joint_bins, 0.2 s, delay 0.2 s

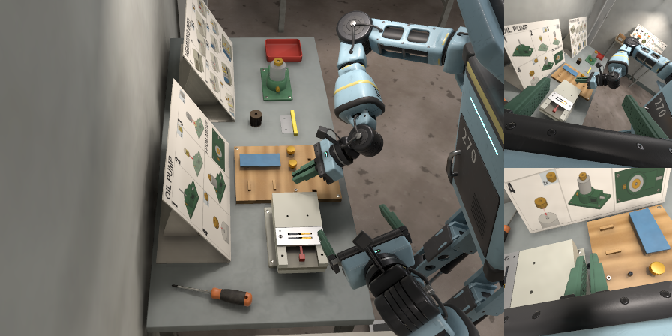R joints 95 36 -116 125 16 -80 -72, 469 -140 101, 77 0 -64, 0 -100 0, 8. L joints 55 52 -9 108 -60 79 -20, 434 235 405, 15 -93 -32, -93 -25 27, 110. Torso joints 496. Base. Camera 667 791 1193, -5 -66 -75, -100 5 3

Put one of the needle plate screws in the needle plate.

126 101 138 103 140 125 124 1 128 128 128 128 128 128 128 255 128 128 128 128
